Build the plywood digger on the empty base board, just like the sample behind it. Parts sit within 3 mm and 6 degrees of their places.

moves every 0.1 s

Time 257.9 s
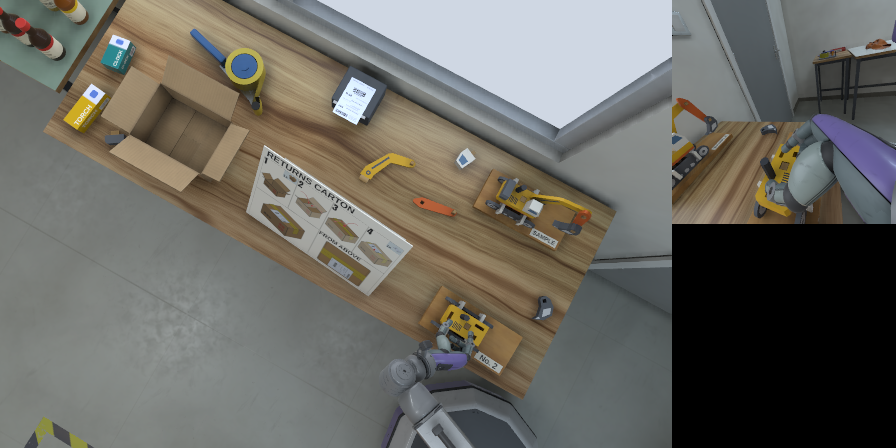C584 R576818219533565568589504454026t515516622i515579623m507537586r491531578l482532570e550782176

R496480497487484512500t500491500i500508500
R496479501487482513500
R496478504488480514500
R497478508490480513500
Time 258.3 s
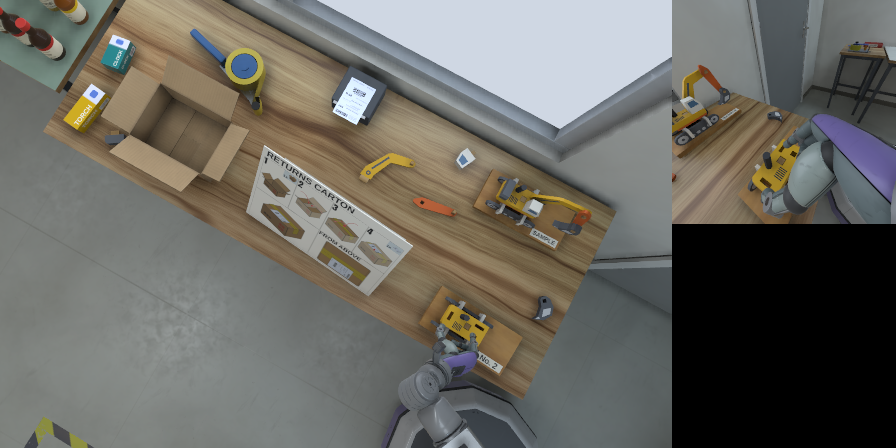C584 R573811218503581559596514476039t515508622i515587623m507537586r491531578l482532570e559765173

R498479511492482511500
R498483512495486508500
R499487510497490506500
R500493505
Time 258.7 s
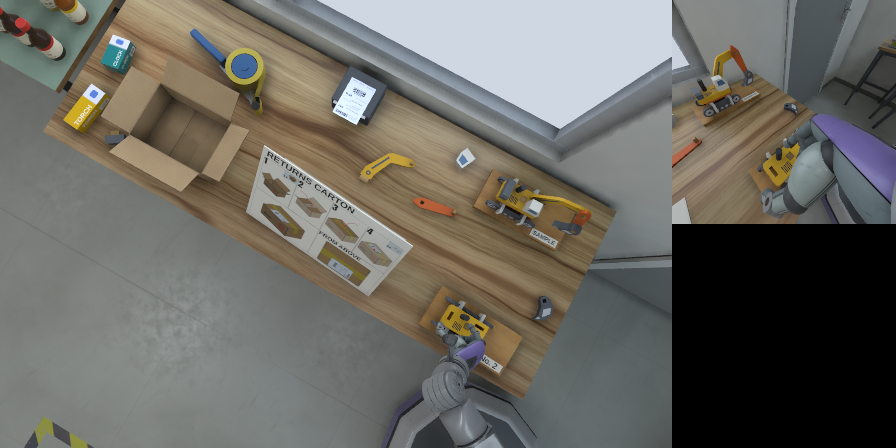C584 R571804223481585550597525495039t515508622i515587623m507537586r491531578l482532570e567755175

R501497501
hold
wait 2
B500501500
B500504500
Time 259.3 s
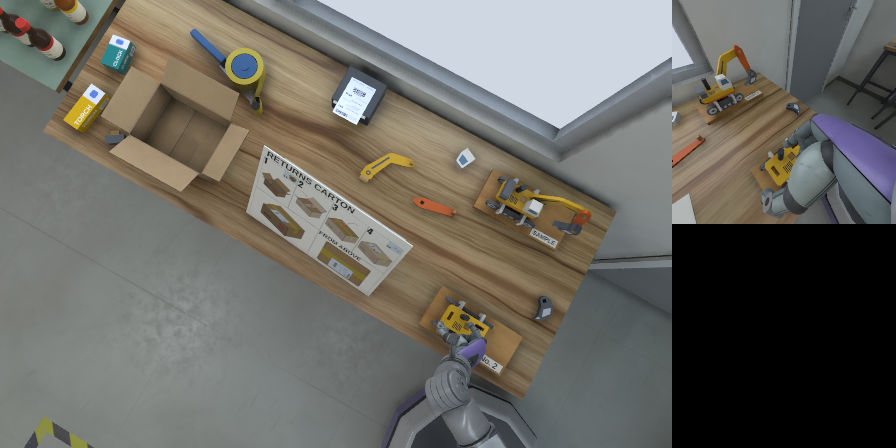C584 R571803223480585550597525496039t515508622i515587623m507537586r491531578l482532570e567755175

B500509500
B499514500
B499519500
B498524500
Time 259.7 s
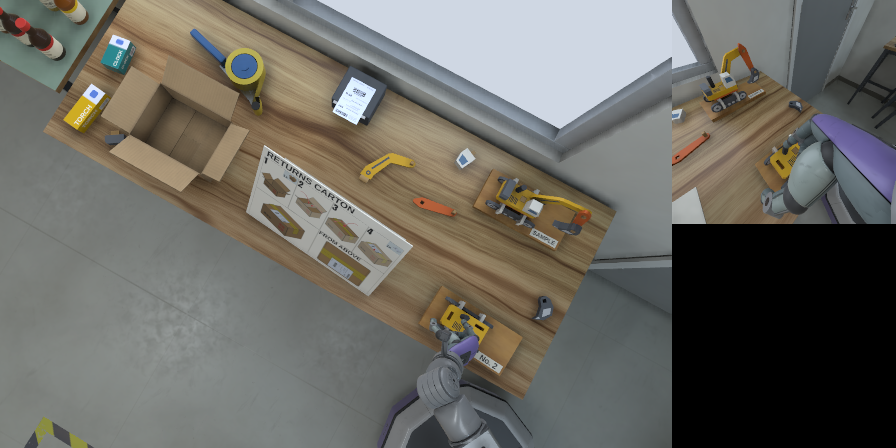C584 R566803225480585550597525496039t515508622i515587623m507537586r491531578l482532570e562755177

B498529500
B498534500
B499538500
B498542500
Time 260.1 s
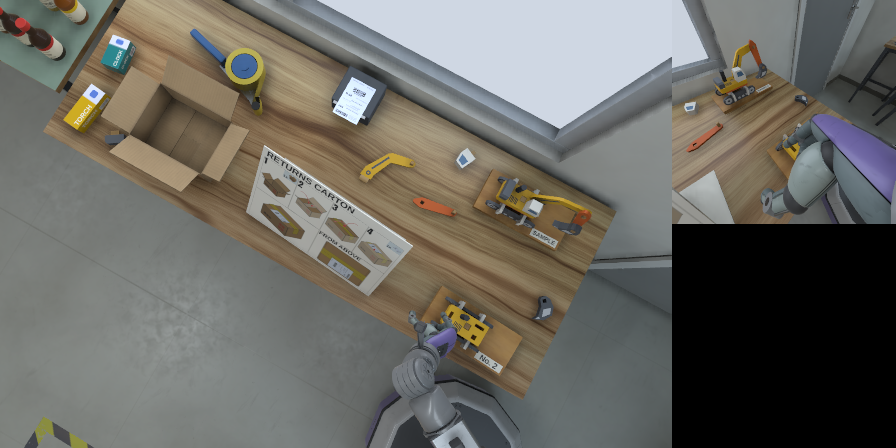C584 R552803230480585550597525496039t515508622i515587623m507537586r491531578l482532570e549755182

B498545500
B497549500
B497553500
B497556500
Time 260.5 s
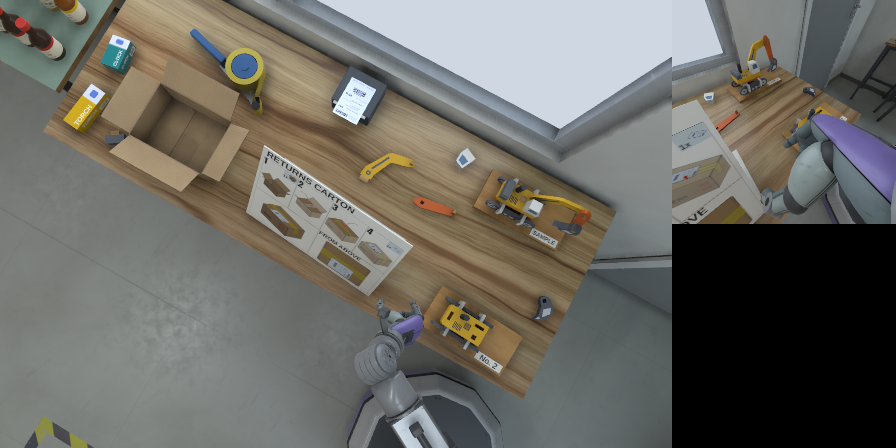C584 R533803237480585550597525495039t515508622i515587623m507537586r491531578l482532570e529755189

B497558500
B497561501
B497564501
B496567500
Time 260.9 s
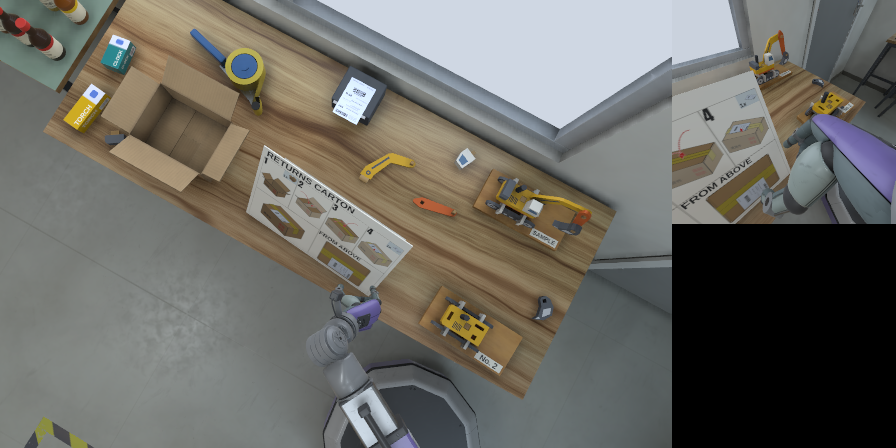C584 R508803246480585550597525496039t515508622i515587623m507537586r491531578l482532570e505755198

B496568500
B496569500
B497569500
B497571500
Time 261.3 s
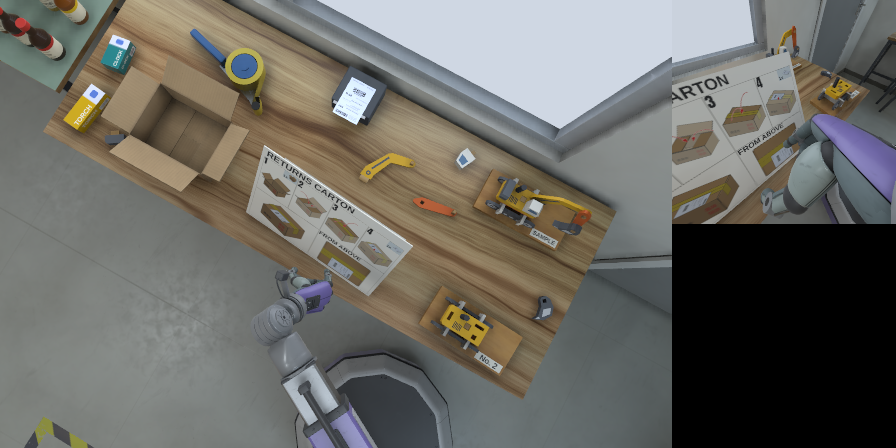C584 R481803256480585550597525496039t515508622i515587623m507537586r491531578l482532570e477755208

B496571500
B496571500
R501499499 B496571500
B497570500
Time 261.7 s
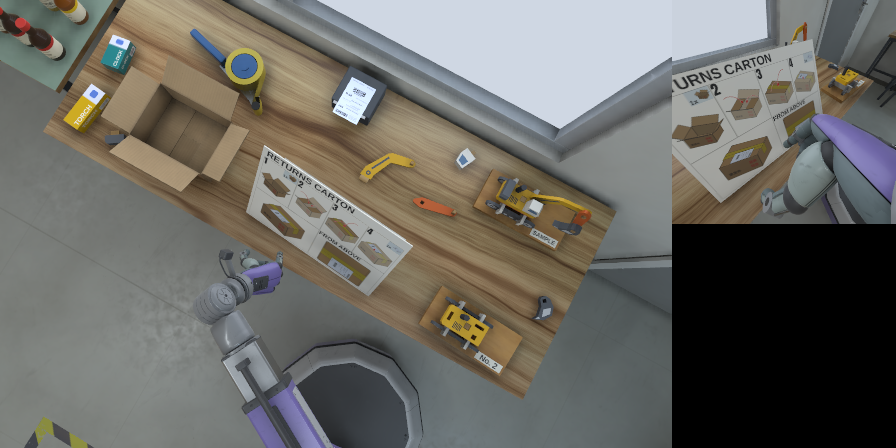C584 R452803267480585550597525496039t515508622i515587623m507537586r491531578l482532570e448755219

B497568500
B496567500
B496566500
B497564500
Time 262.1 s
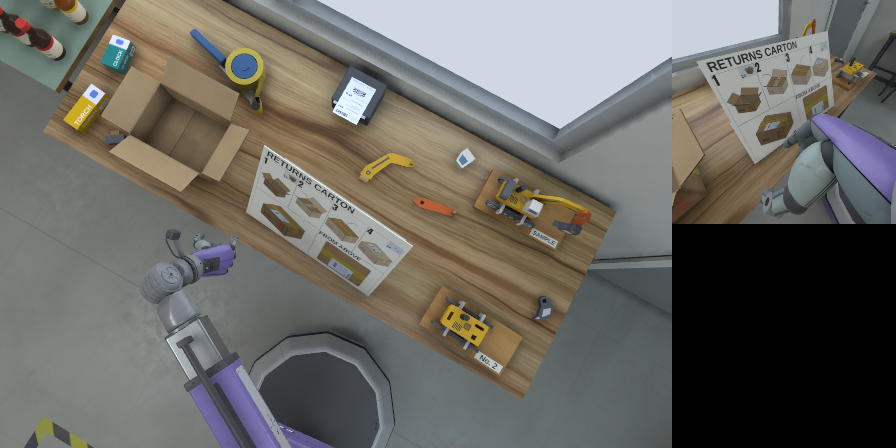C584 R425803277480585550597525496039t515508622i515587623m507537586r491531578l482532570e421755229

B497561501
B497558501
B497556500
B497553500
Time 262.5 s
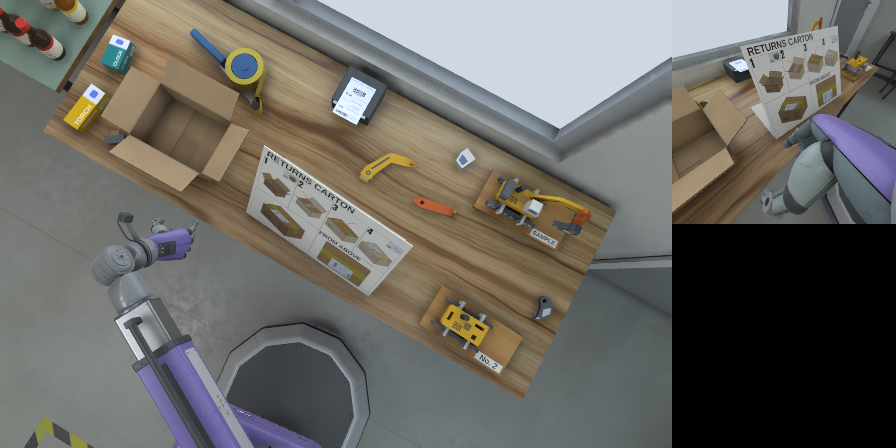C584 R401803285480585550597525496039t515508622i515587623m507537586r491531578l482532570e397755237

B497549500
B498545500
B498541500
B498536500
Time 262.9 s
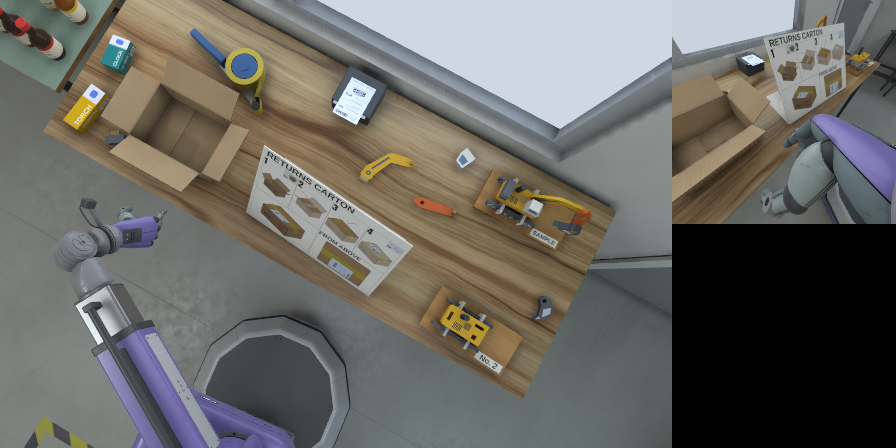C584 R382803292480585549597525496039t515508622i515587623m507537586r491531578l482532570e379755244

B498532500
B499528500
B499524500
B499519500
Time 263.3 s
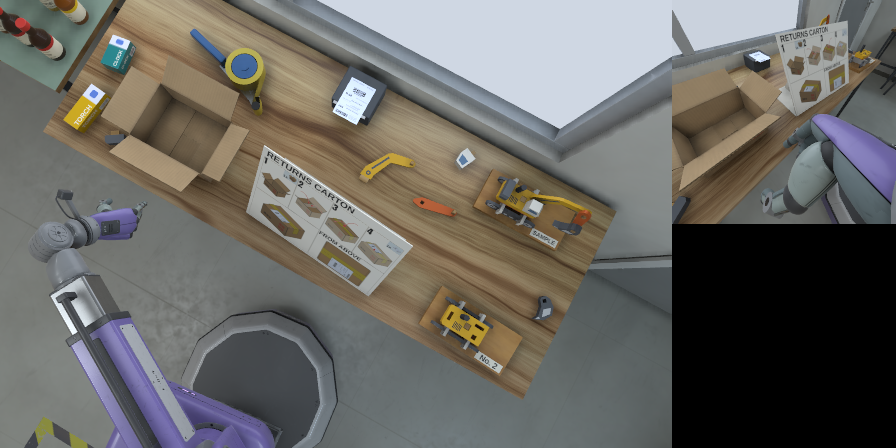C584 R370803296480585550597525496039t515508622i515587623m507537586r491531578l482532570e367755248

B499514500
B500508500
hold
hold
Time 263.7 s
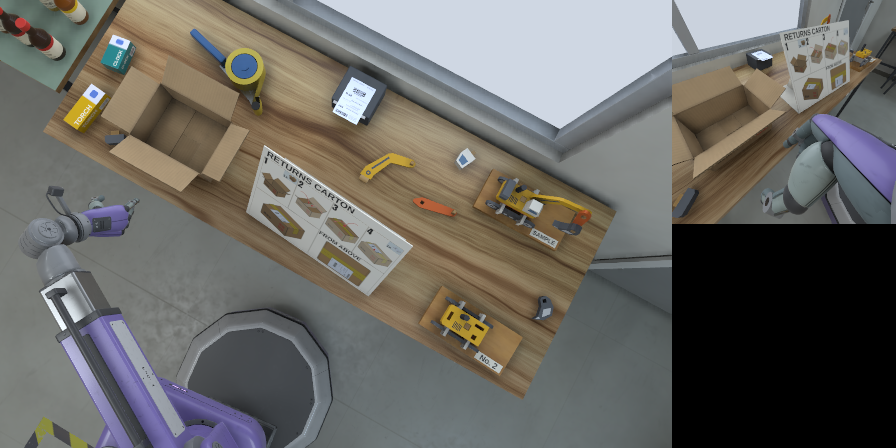C584 R367803298480585550597525496039t515508622i515587623m507537586r491531578l482532570e363755250

hold
hold
R497506502501500499500
R494513505502499497500
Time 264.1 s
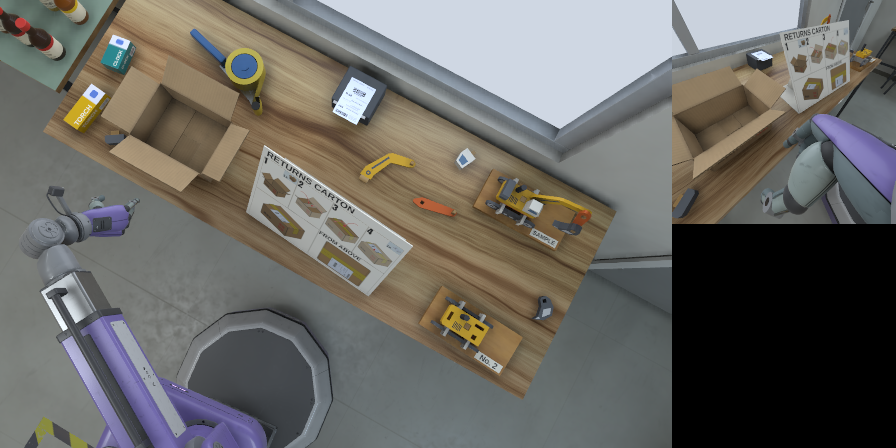C584 R366804298480584550597525496039t515508622i515587623m507537586r491531578l482532570e363756250

R490524506504497495500
R487533508507495494500
R483537515509495493500
R480535524509496493500
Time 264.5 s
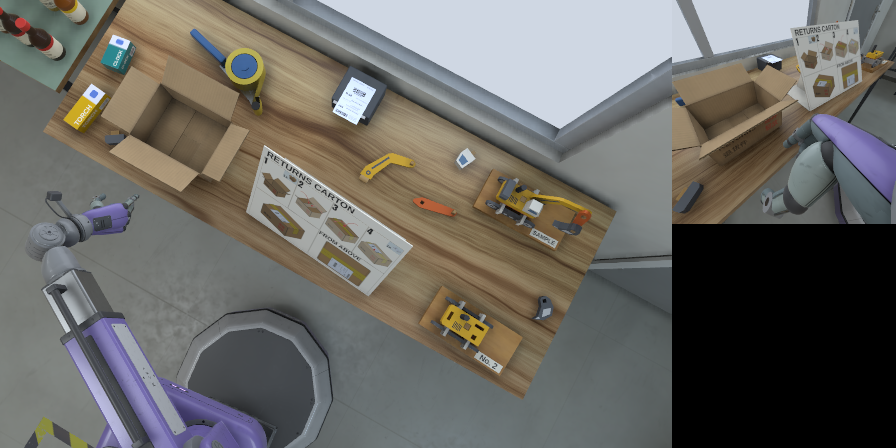C584 R361817303485581556599516503039t515508622i515587623m507537586r491531578l482532570e356770250

R479532532510497494500
R480528536510498495500
R480526540510499496500
R481525542510500496500
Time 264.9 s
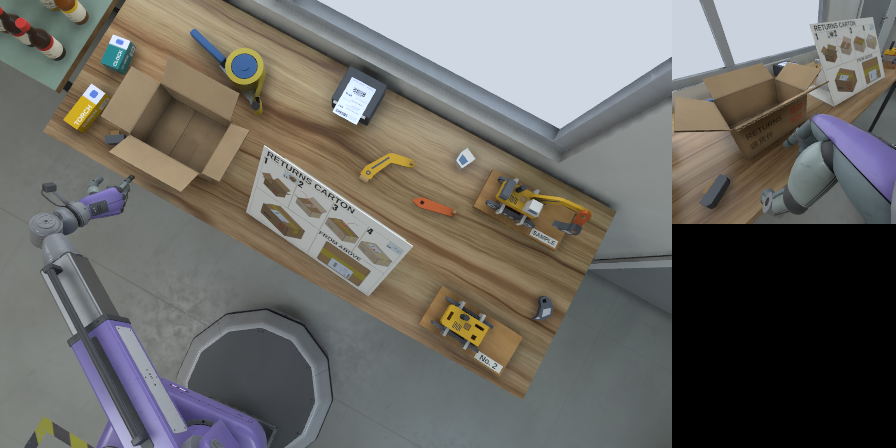C584 R352829318489574567599508508039t515508622i515587623m507537586r491531578l482532570e345786260

R481523543509500497500
R483522543509500497500
R485522541508500498500
R487522538507500498500
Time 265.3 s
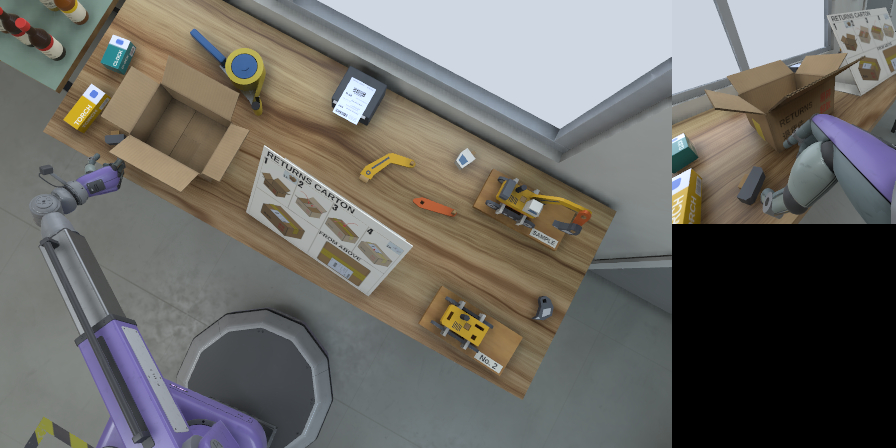C584 R345839336492566575600502508039t515508622i515587623m507537586r491531578l482532570e335800274

R491518529505500499500
R495514520504500499500
R498507510
R499503504
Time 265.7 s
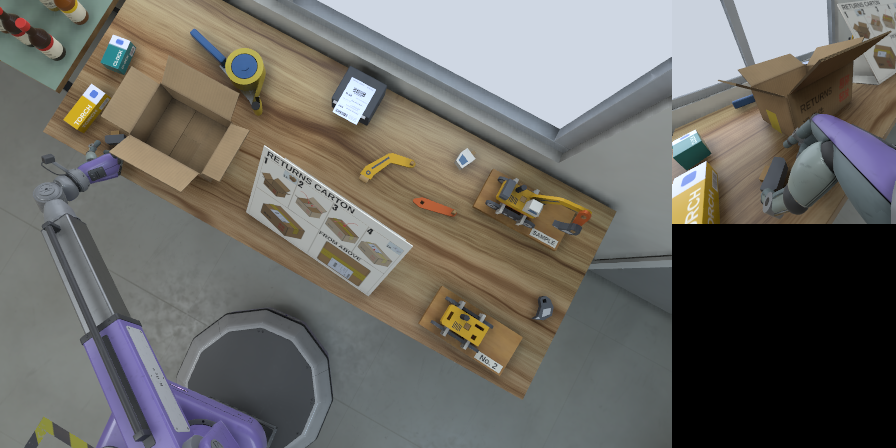C584 R341846345494562579600500508039t515508622i515587623m507537586r491531578l482532570e331809282

hold
R501500500
hold
R501499499
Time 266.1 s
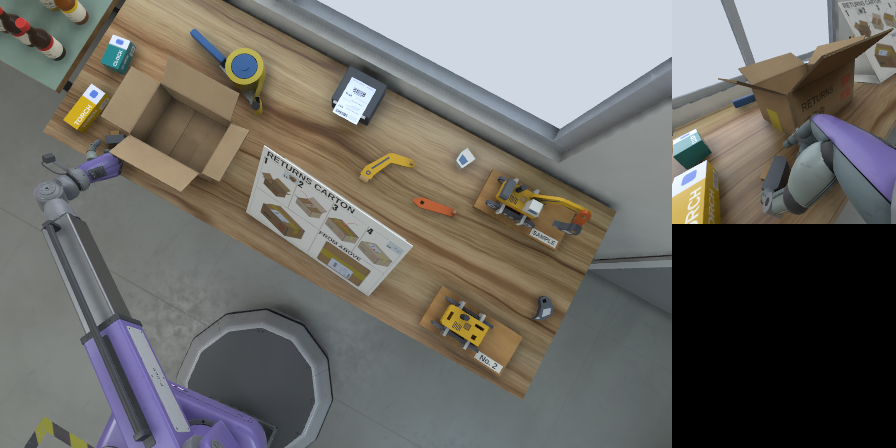C584 R342846346494561579600500508039t515508622i515587623m507537586r491531578l482532570e331809282

hold
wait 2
R500502502
R499506503500499501500
R500508504
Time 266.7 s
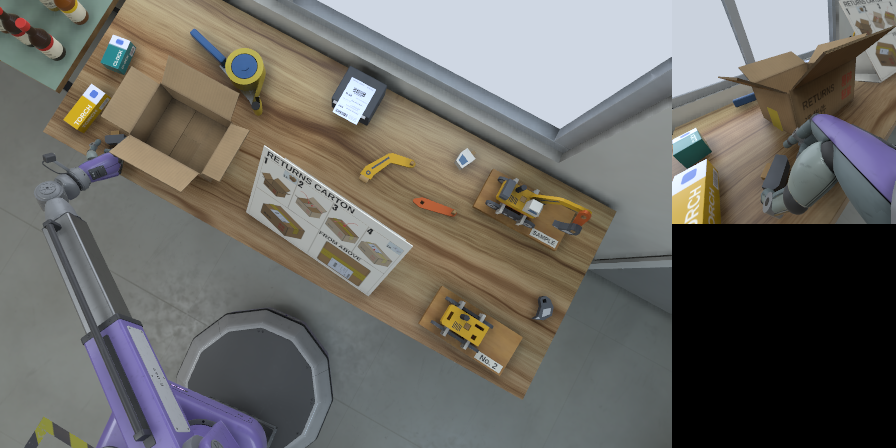C584 R341847346493562579600500509039t515508622i515587623m507537586r491531578l482532570e331810283

R500507503
R500506503
R500506503
hold
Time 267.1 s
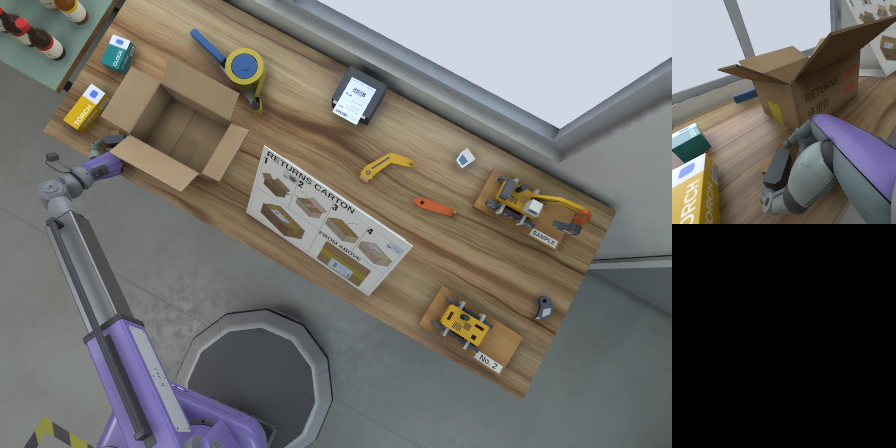C584 R341851348492562578600501509039t515508622i515587623m507537586r491531578l482532570e331813284

hold
Rt500502500i500499500
Rt500506500i500496501
Rt500505500i500495500
Rt500502500i500494500
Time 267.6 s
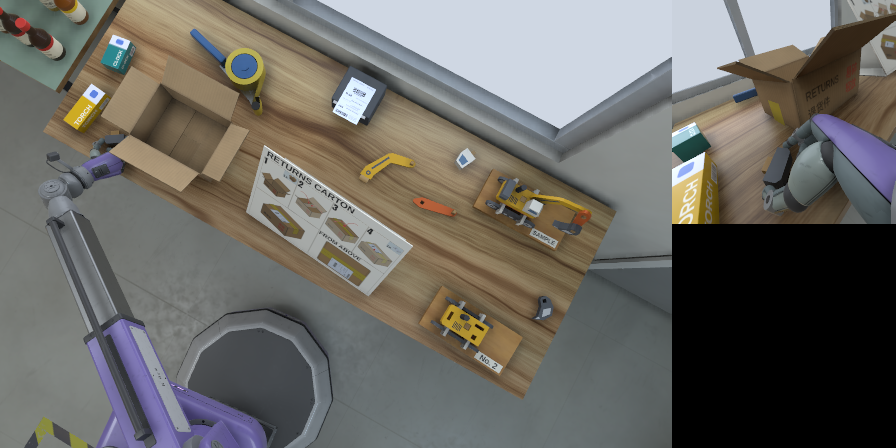C584 R341851348492562578600501509033t515512622i516584623m507537586r491531578l482532570e331814285

Ri500494500
Rt500501500i500493500
Rt500502500
Rt500501500i500498500
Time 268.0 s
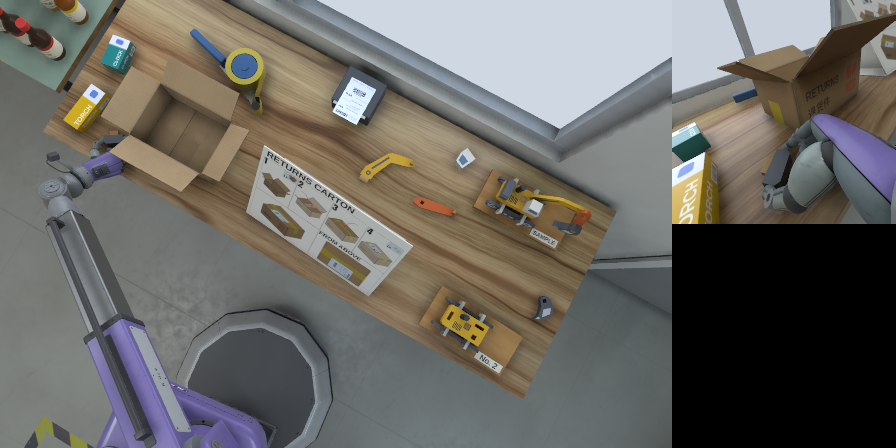C584 R341851348492562578600501509031t515511622i515578623m507537586r491531578l482532570e331814285

Rt500507499i500494500m500499498r500499498l501500499
Rt501512498i501489499m500498496r500499496l501499496
Rt501512498i501487499m500498496l502499496
Rt500513498i501485499m500498496r500499496l502499496
Rm500498496r500499496l502500496
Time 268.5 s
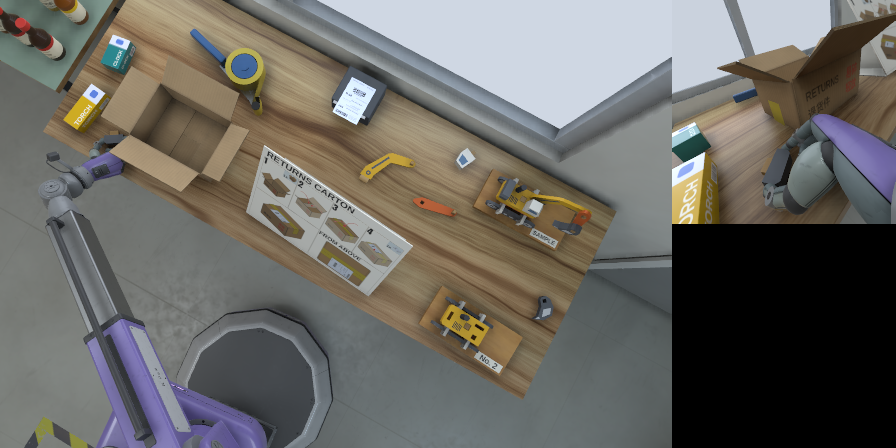C584 R341851348492562578600501509027t515514622i515578623m507534582r492530575l483531566e331814285

Rm500499496r500499496l501499496
Rm500499496r500499496l501499496
Rm500499496r500499496l500499496
R501496500m500499496r500499496
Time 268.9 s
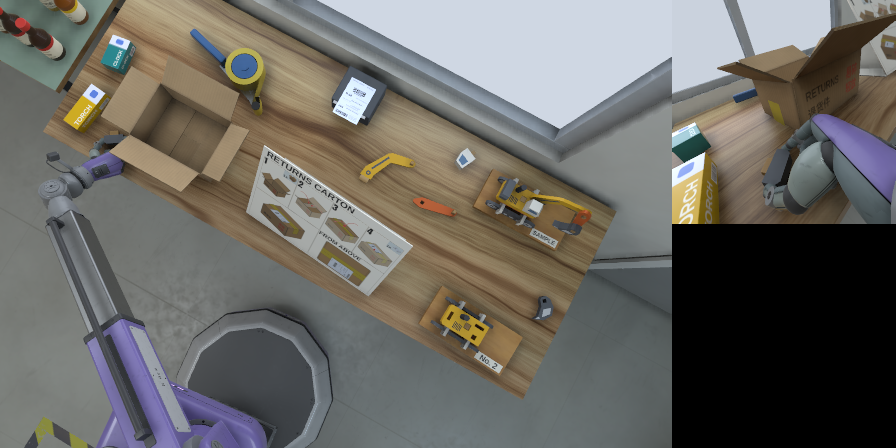C584 R341851348492562578600501509026t515513622i515577623m507533576r492529570l484530560e331814285

R501490500m500499496r500499496
R500484499m500499496r500499496l500501499
R499478498
R497471496502498499500m500500497r500500497l500501499
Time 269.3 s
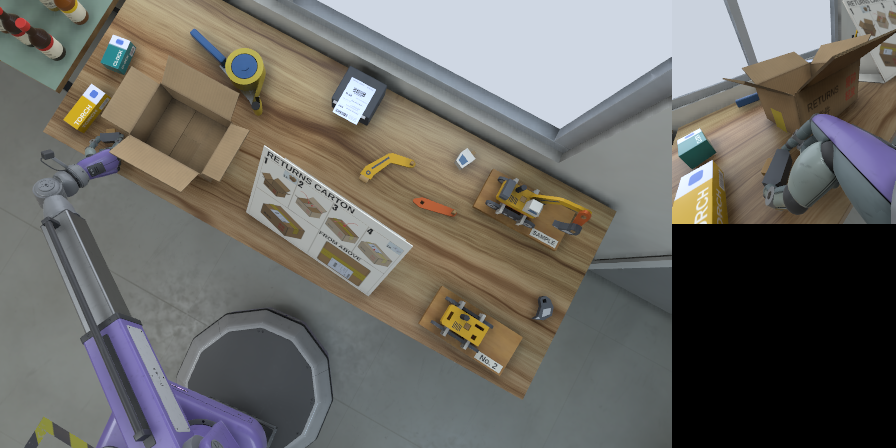C584 R341844348492561579600500509026t515513622i515577623m507532572r492528566l483530558e331809284

R493462493504496497500
R492453489506495496500
R494449486507494495500m500501499r500501498
R500447485508493494500
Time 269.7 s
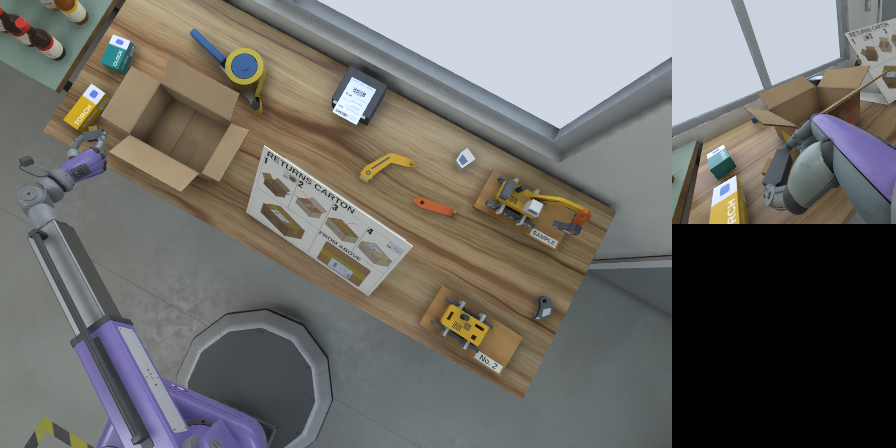C584 R338825343490555583598493517026t515513622i515577623m507532570r492528565l483531557e331796277

R508450486509493493500
R518452487509493492500
R528456488509493492500
R536461490508494491500
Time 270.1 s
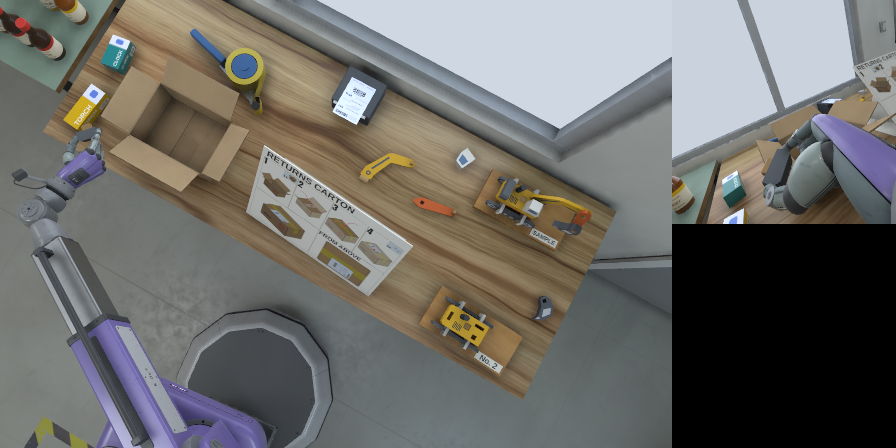C584 R346805338486547587595480525026t515513622i515577623m507533570r492529565l483531557e340786267

R543466492507495491500
R547470493507496490500
R549474495506496490500
R550477496505497490500
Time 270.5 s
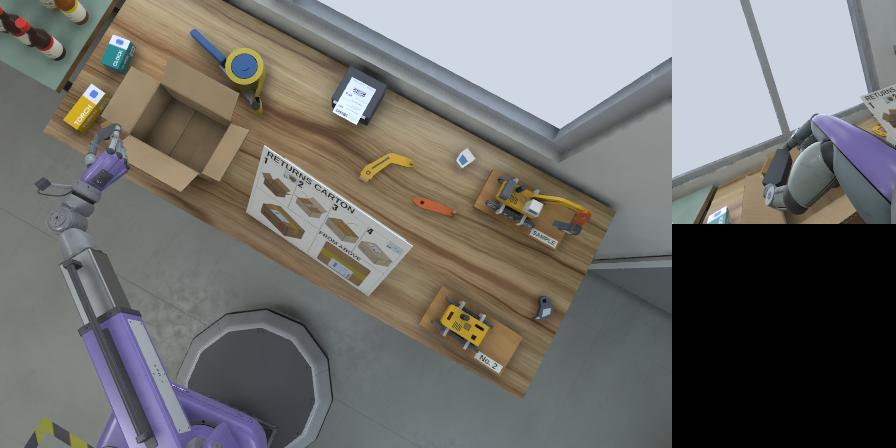C584 R365793336487541590589464529026t515513622i515577623m507533570r492529565l483531557e359780261

R552479496505498490500
R553480496504499490500
R554482496503499490500
R553483496502499490500
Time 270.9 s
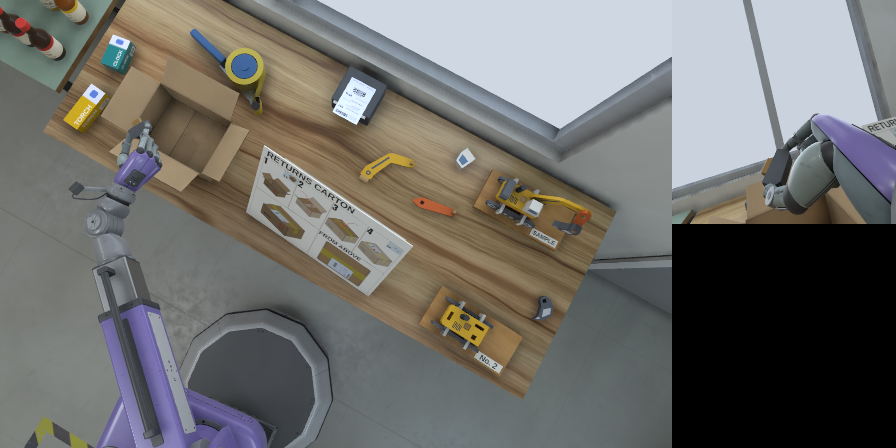C584 R387785335490539592582451529026t515513622i515577623m507533570r492529565l483531557e378777258

R554484496502500490500
R554485496501500490500
R554486496501501489500
R555486495500501489500
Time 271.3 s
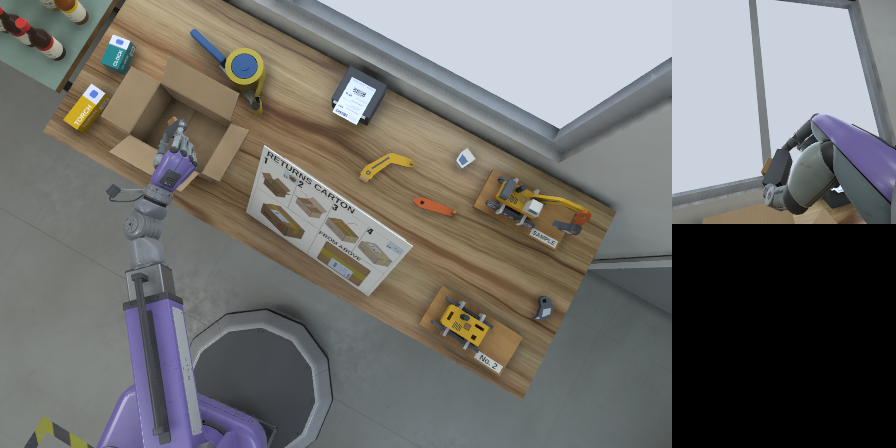C584 R409780334496539592573438529026t515513622i515577623m507533570r492529565l483531557e398775255

R555487495500501490500
R555488495499502490500
R554489494498502489500
R554489493498502489500
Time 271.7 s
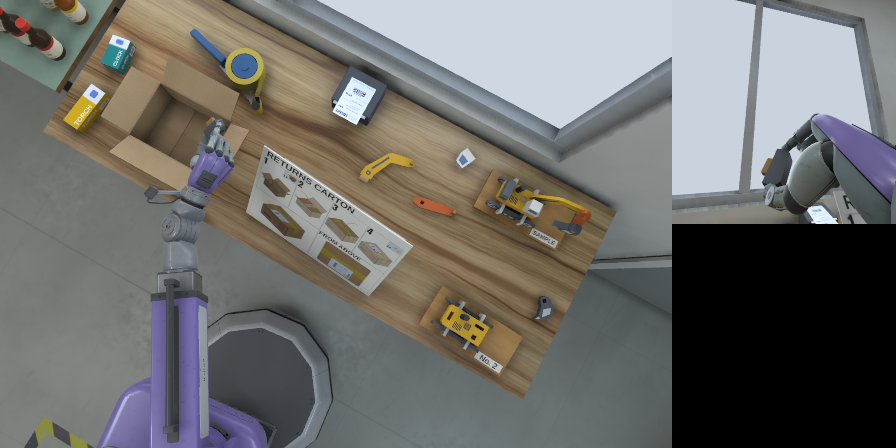C584 R432775332504541591563428530026t515513622i515577623m507533570r492529565l483531557e415772253

R554490493497503490500
R554490492496503490500
R554491491496503490500
R554491490496503490500
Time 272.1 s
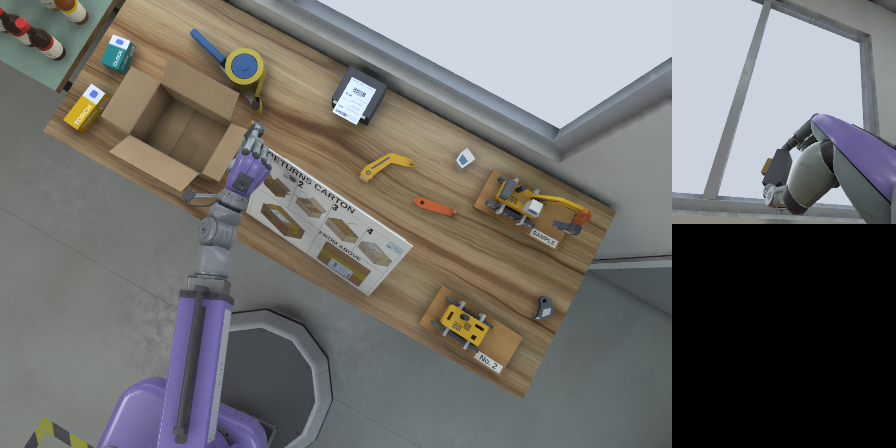C584 R455772329513545588553422532026t515513622i515577623m507533570r492529565l483531557e432769250

R553492490495503490500
R554492488494504489500
R553493487493504490500
R551494485493504491500
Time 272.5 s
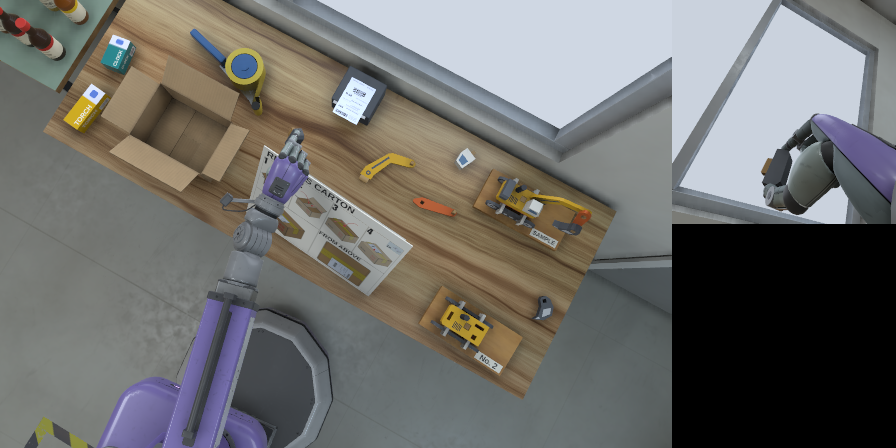C584 R477769325524550583543418537026t515513622i515577623m507533570r492529565l483531557e448765247

R551495484492504491500
R551495482492504490500
R549496481491504491500
R548497478491504492500
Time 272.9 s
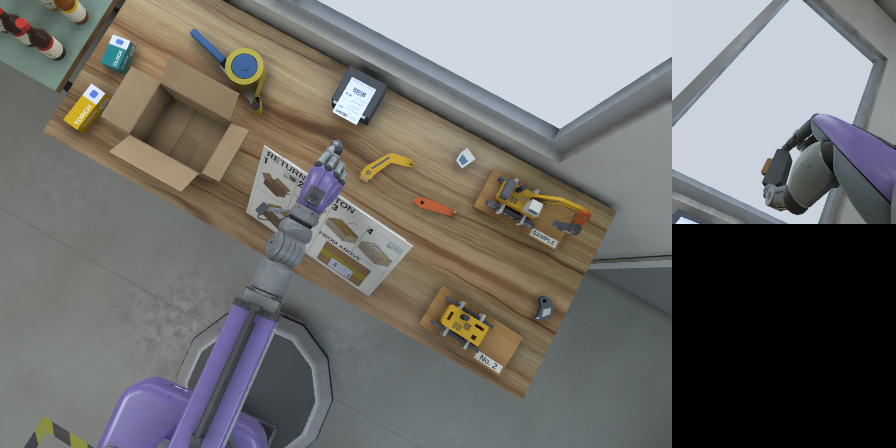C584 R498768317535556575534418546026t515513622i515577623m507533570r492529565l483531557e463761243

R547498476490504492500
R546498474490504492500
R545499473489505492500
R544501471489505493500
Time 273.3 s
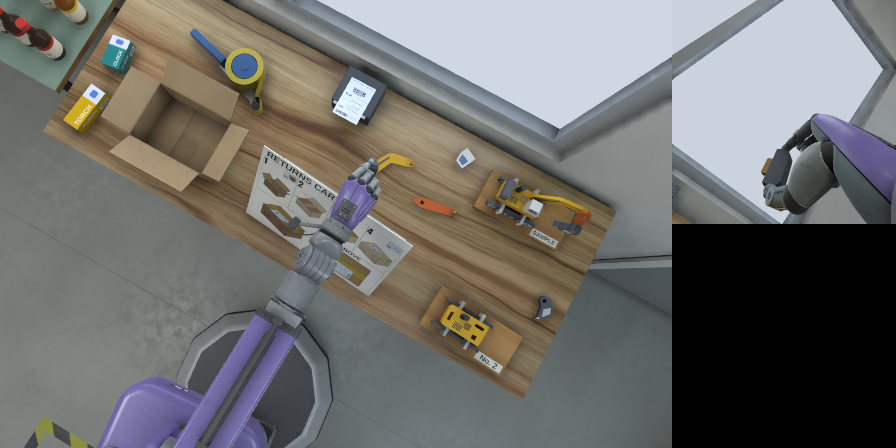C584 R517767307546562563528422556026t515513622i515577623m507533570r492529565l483531557e475757237

R543503470488505494500
R542505467487506494500
R541506465487506495500
R539507464487507495500
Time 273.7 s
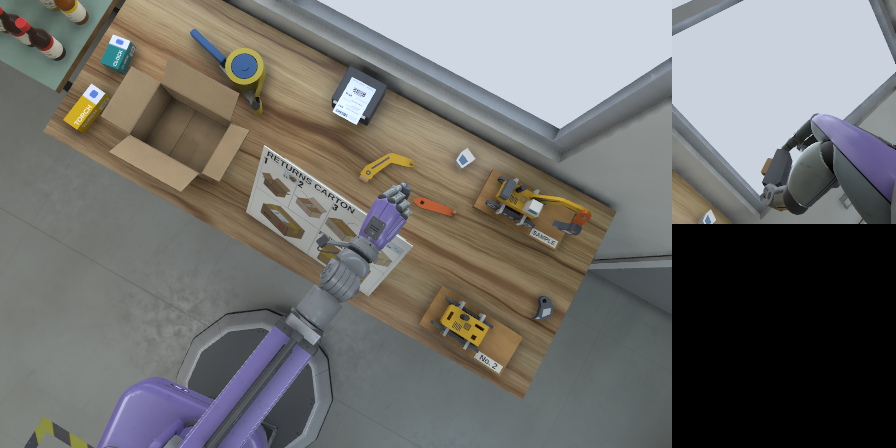C584 R534770293555568548527431567026t515513622i515577623m507533570r492529565l483531557e485754230

R537508464487507496500
R535511463487507497500
R532514462486506498500
R530517461486506498500
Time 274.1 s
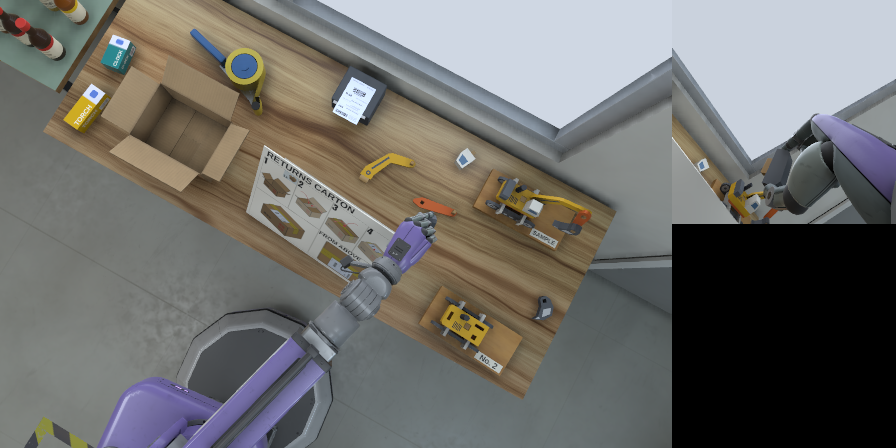C584 R549775278562573529530444577026t515513622i515577623m507533570r492529565l483531557e493753223

R527519462486507499500
R525522462486507500500
R522523463486506500500
R521526462486506501500
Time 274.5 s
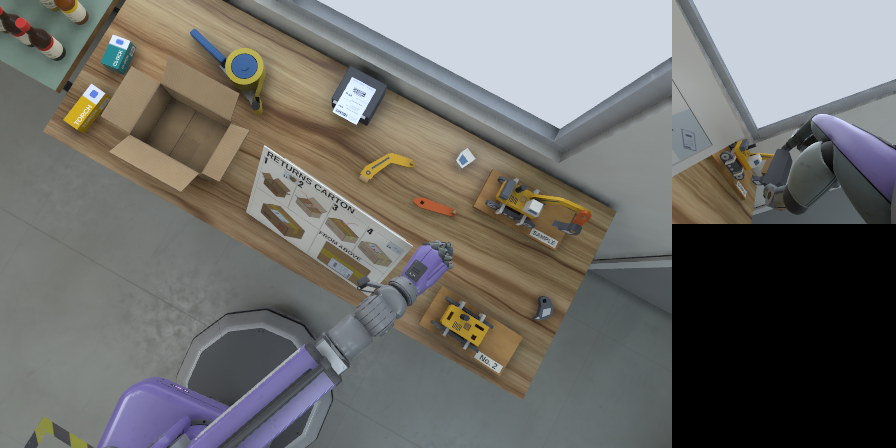C584 R559785261564576509537459583026t515513622i515577623m507533570r492529565l483531557e499755216

R519528462486506502500
R518530463486506502500
R516532464486506503500
R515534465486506504500
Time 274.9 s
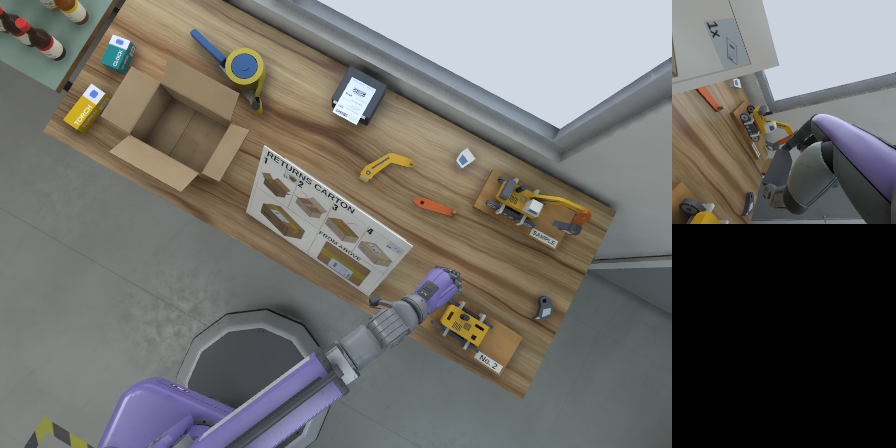C584 R566799245561579489545477586026t515513622i515577623m507533570r492529565l483531557e505760211

R513535467487505504500
R512537468488505504500
R510538470489505505500
R508535476490504505500
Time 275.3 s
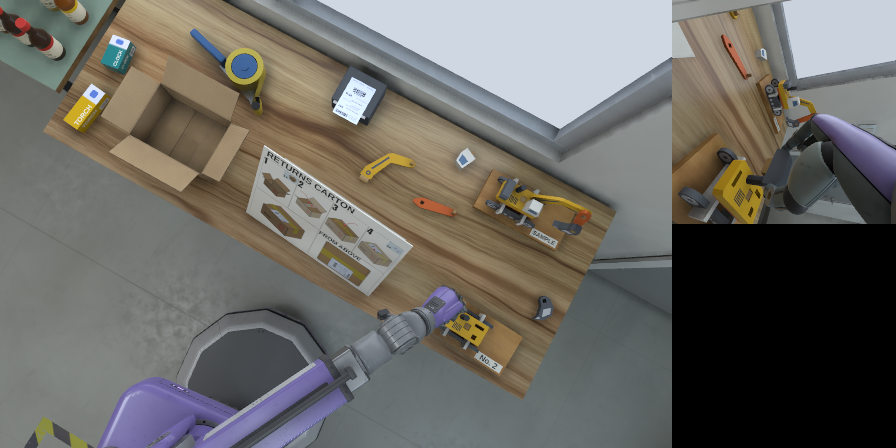C584 R571814232555579472552495585026t515513622i515577623m507533570r492529565l483531557e510768208

R505528484493502504500
R503518491496501502500
R501509496498501502500
R500503499
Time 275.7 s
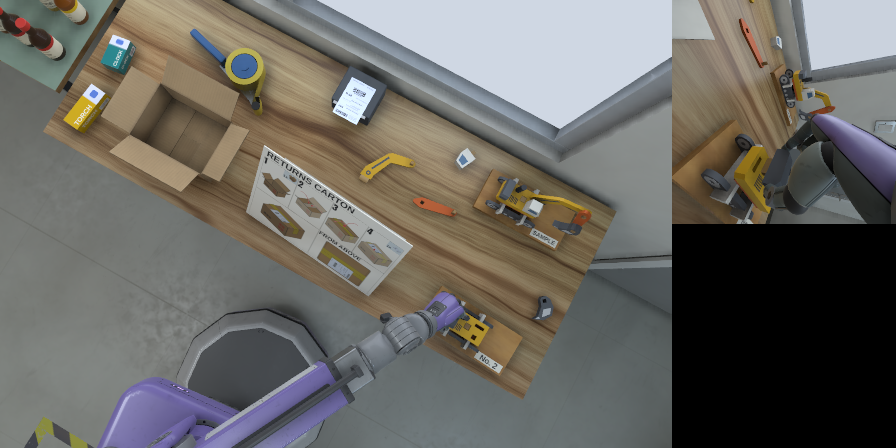C584 R572821228551579466553501585026t515513622i515577623m507533570r492529565l483531557e513774207

hold
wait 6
R499499500
hold
hold
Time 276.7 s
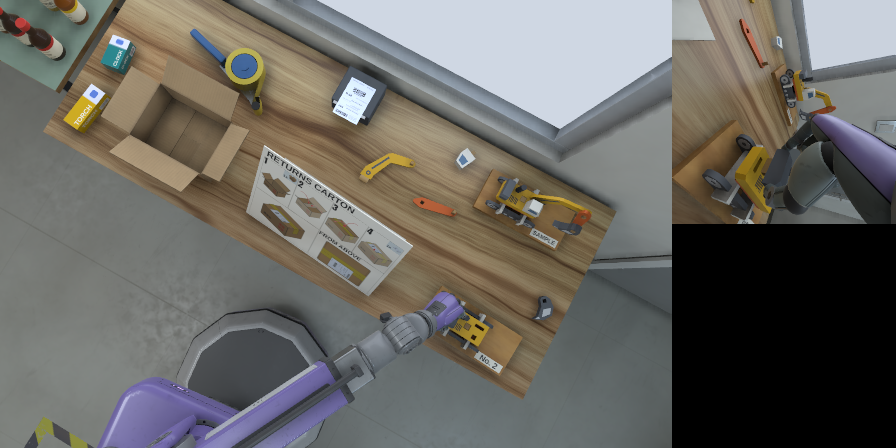C584 R572821228551579466553502585026t515513622i515577623m507533570r492529565l483531557e513774208

hold
R500501500
R499503500
R499505500
R499505500
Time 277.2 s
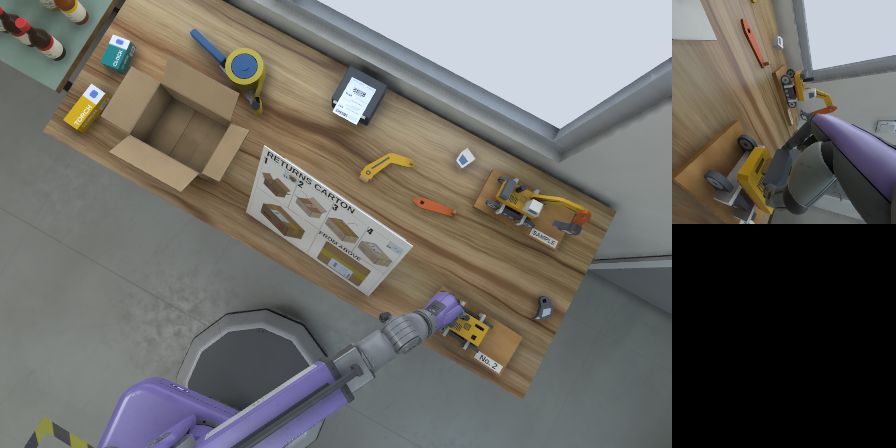C584 R572823229551579466553502585026t515513622i515577623m507533570r492529565l483531557e513775208

R500505500
R500505500
R500505499
R500505499
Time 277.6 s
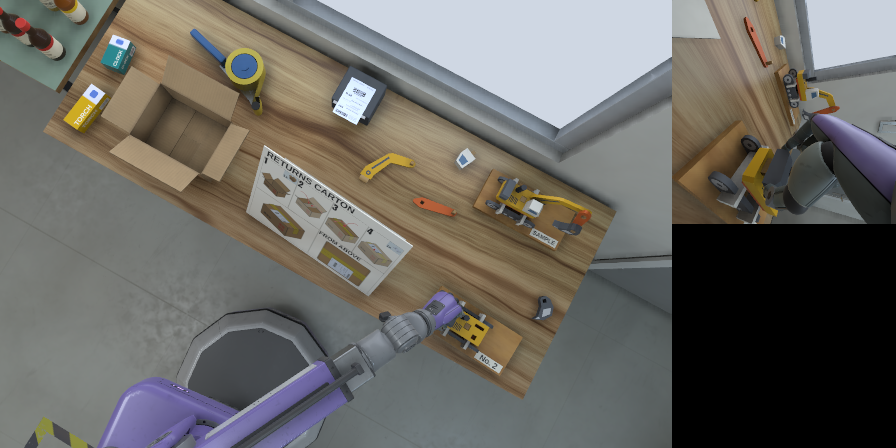C584 R572825229551579466553502585026t515513622i515577623m507533570r492529565l483531557e513777208

R500505500
R499505500
R499505500
R500504500
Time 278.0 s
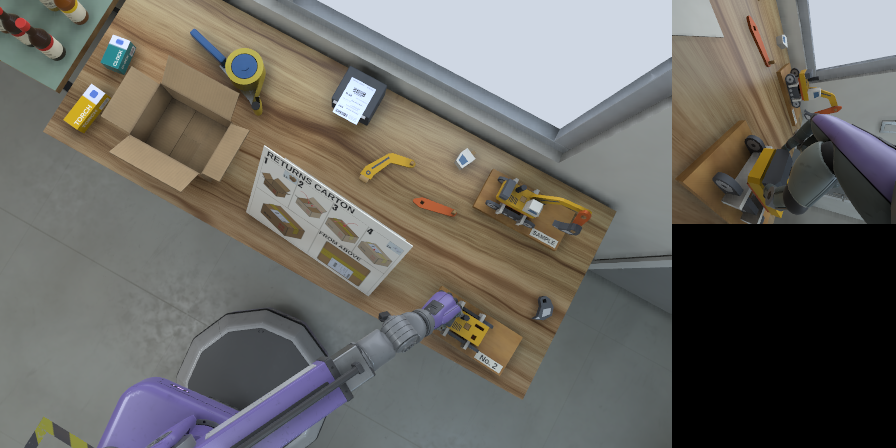C584 R572827229551579466553501584026t515513622i515577623m507533570r492529565l483531557e513779208

R500502500
hold
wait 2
Rt500506499i500493499
Rt501500500i501500500r500500499
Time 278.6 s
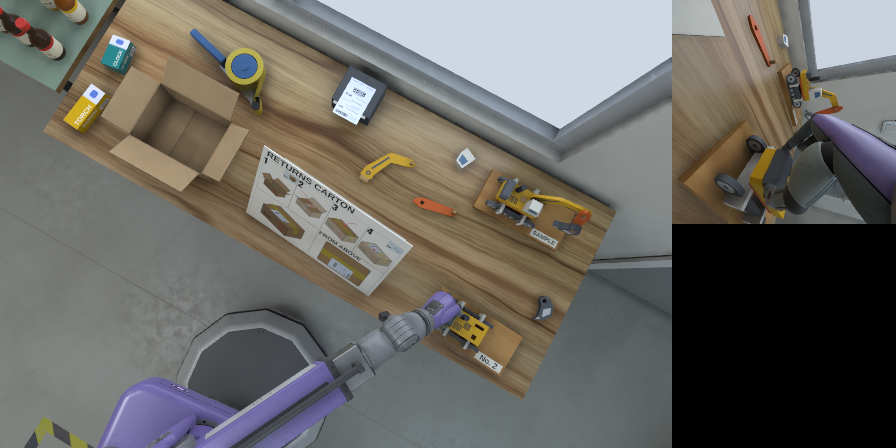C584 R572828229551579466553502585027t515513622i515578623m507533570r492529565l483531557e513779208

Rt500499500i500501500r500500499
Rr499500500
Rt500499500i499500500r499500500
Rt500498500i500501500r500500499
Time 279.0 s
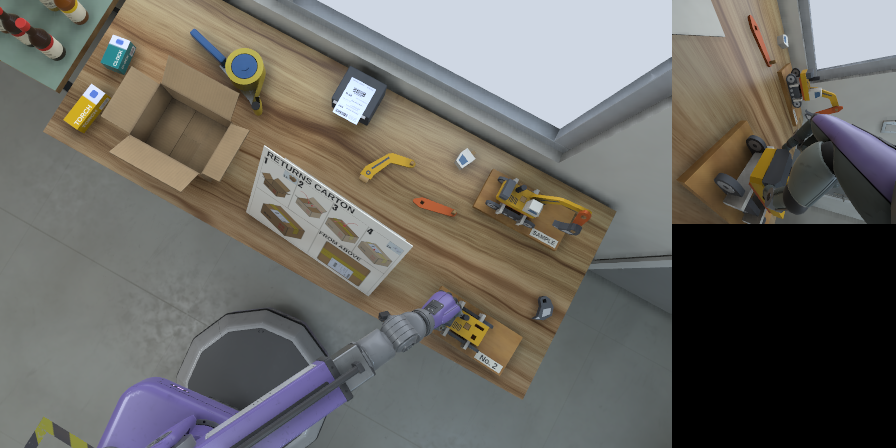C584 R572828229551579466553502585029t515512622i515580623m507533570r492529565l483531557e513779208

Rt500495500i500503500r501500500
Rt500496500
Rt500498500i500503500m500501507r500500503l500500502
Ri500503500m500502509r499500503l500500509
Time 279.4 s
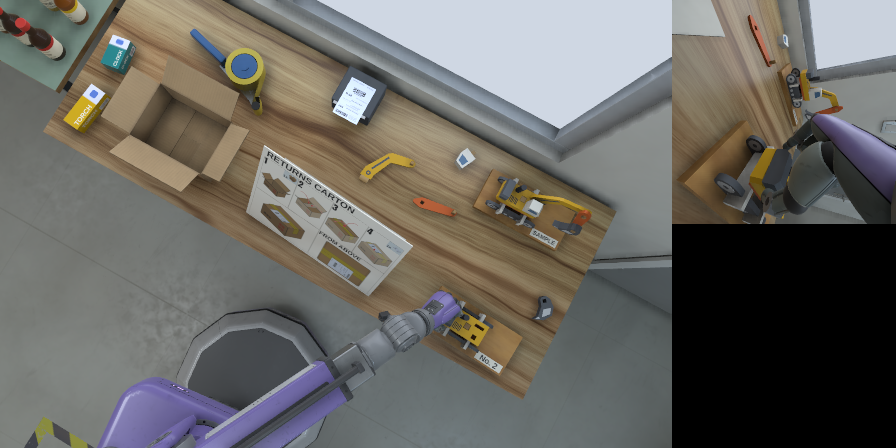C584 R572828229551579466553502585035t515508622i515583623m507533571r493529566l483531557e513779208

Rm500502509r499501509l500500506
Rt500501500i500502500m499502510l500501509
Rm500501506
Rm500501505r499501503l500501505
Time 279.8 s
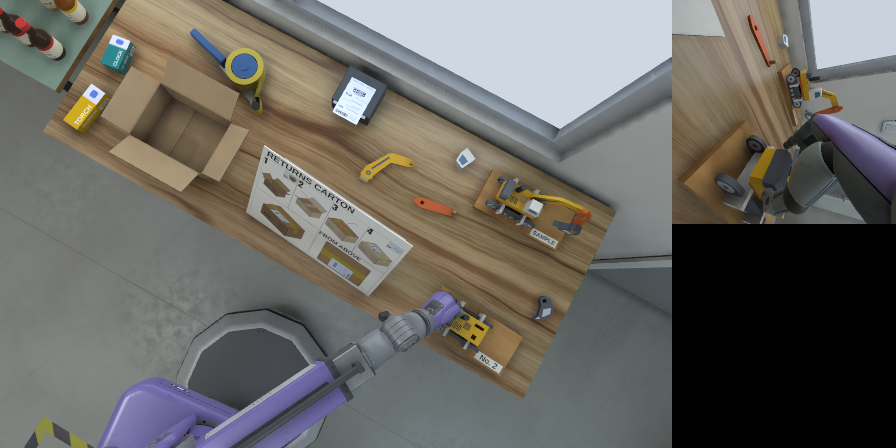C584 R572828229551579466553502585037t515508622i515586623m506535584r492530575l482531567e513779208

Rm500501503r499501502
Rr500501502l500501502
R497495501r500501501l500501502
R493490503t500501499i500498500
R490485506t500504499i500494500
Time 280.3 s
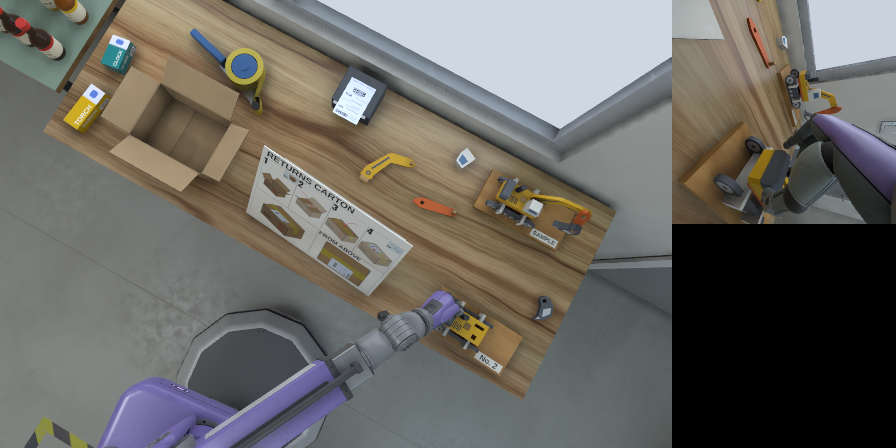C584 R571826229551579466553502585037t515509622i515585623m506536586r491531578l482532570e512778208

R488482508501499500500t500504500i500495500
R487477510505495503500i500497500
R486474511510491507500
R487472512514487508500t500502500
